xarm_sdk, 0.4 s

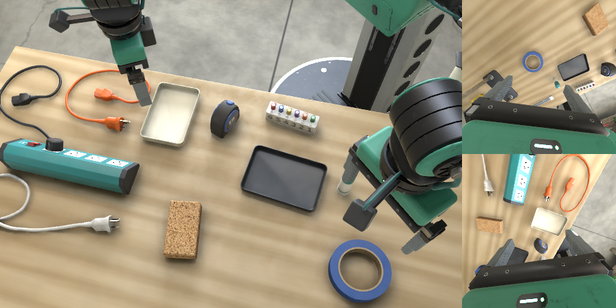R 654 -21 226, 0 0 -100, -33 -94 0, 110. L 525 430 304, 0 0 -100, -5 -100 0, 110. Camera 799 507 887, -25 -40 -89, -82 58 -3
right.set_servo_cartesian([654.2, -20.7, 226.1, 179.8, 0.1, -19.4])
right.set_gripper_position(850)
left.set_servo_cartesian([524.5, 430.2, 304.0, 179.8, -0.2, -2.7])
left.set_gripper_position(850)

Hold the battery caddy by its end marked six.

right.set_servo_cartesian([654.4, -21.3, 226.2, 179.8, 0.0, -70.3])
left.set_servo_cartesian([501.8, 383.5, 279.1, 179.3, -1.7, -11.0])
left.set_gripper_position(292)
